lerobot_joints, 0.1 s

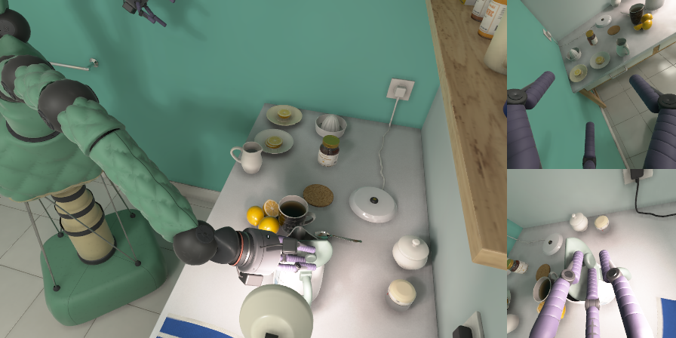R joints 70 50 4 47 71 44 72, 464 -889 238, 84 -25 -48, -26 -96 5, 27. L joints -4 -7 27 116 78 28 58, 501 31 416, 52 -70 -50, -79 -61 2, 102. Torso joints 261. Camera 169 -1190 869, 35 64 -69, 88 -48 1
{"right_j1.pos": 70.1, "right_j2.pos": 49.6, "right_j3.pos": 4.4, "right_j4.pos": 47.1, "right_j5.pos": 70.6, "right_j6.pos": 43.9, "right_j7.pos": 72.2, "right_grip.pos": 26, "left_j1.pos": -3.6, "left_j2.pos": -7.4, "left_j3.pos": 27.1, "left_j4.pos": 116.2, "left_j5.pos": 78.2, "left_j6.pos": 27.6, "left_j7.pos": 58.0, "left_grip.pos": 100, "t1.pos": 261.2}

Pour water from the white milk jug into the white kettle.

{"right_j1.pos": 71.9, "right_j2.pos": 43.3, "right_j3.pos": 7.2, "right_j4.pos": 52.9, "right_j5.pos": 73.3, "right_j6.pos": 45.1, "right_j7.pos": 67.4, "right_grip.pos": 30, "left_j1.pos": -3.6, "left_j2.pos": -7.4, "left_j3.pos": 27.1, "left_j4.pos": 116.3, "left_j5.pos": 78.1, "left_j6.pos": 27.7, "left_j7.pos": 58.0, "left_grip.pos": 100, "t1.pos": 261.3}
